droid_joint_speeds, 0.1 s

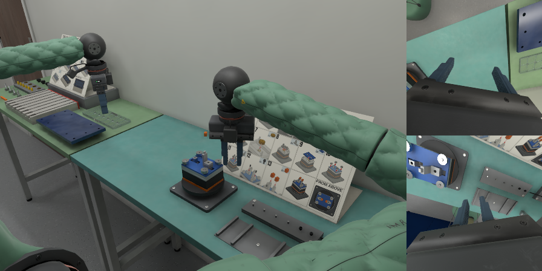R joints 83 39 -76 116 -91 100 58, 679 -88 1029, 1 0 -100, 30 -95 0, 25. L joints 103 63 -98 98 96 -92 -10, 784 459 1064, 0 0 -100, 71 71 0, 88. Torso joints 643. Camera 6 -388 1487, 77 44 -46, 47 -88 -5

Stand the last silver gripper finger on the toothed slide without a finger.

[-0.13, 0.45, 0.01, 0.29, 0.04, -0.03, -1.34, 0.77, 0.00, 0.00, 0.00, -0.01, 0.00, 0.00, -0.01, 0.20, 0.000]
